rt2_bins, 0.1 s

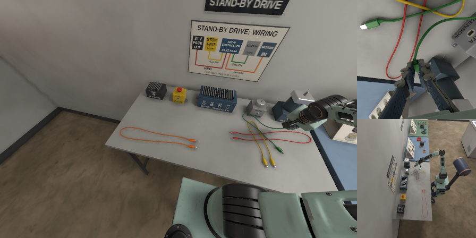R 499 -330 110, 42 -27 -87, 68 73 10, 12. Base. Camera -7 154 642, 59 16 -79, 25 -97 0

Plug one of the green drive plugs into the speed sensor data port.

0 130 129 129 137 120 144 254 128 128 128
